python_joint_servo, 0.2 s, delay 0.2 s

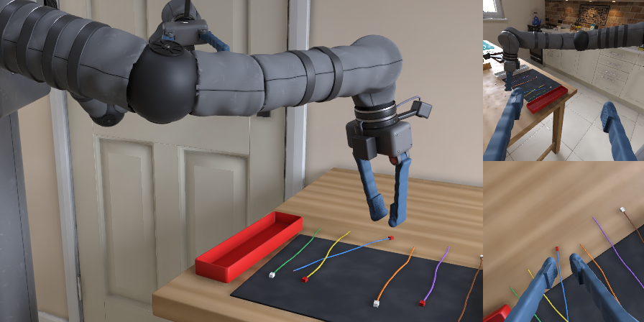R joints 71 22 -67 57 -143 96 -31, 727 -188 52, 20 9 -98, 53 -85 3, 22. L joints 18 37 2 130 -102 94 -65, 400 122 291, 11 -95 -29, -99 -9 -8, 124. Camera 427 -1048 371, 6 97 -25, 100 -6 0
right.servo_j([1.241, 0.391, -1.175, 0.995, -2.503, 1.673, -0.533])
right.gripper.move(0.022)
left.servo_j([0.317, 0.653, 0.043, 2.271, -1.785, 1.639, -1.127])
left.gripper.move(0.124)

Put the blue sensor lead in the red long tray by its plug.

right.servo_j([1.280, 0.193, -1.184, 0.617, -2.457, 1.620, -0.677])
left.servo_j([0.316, 0.652, 0.044, 2.271, -1.784, 1.638, -1.127])
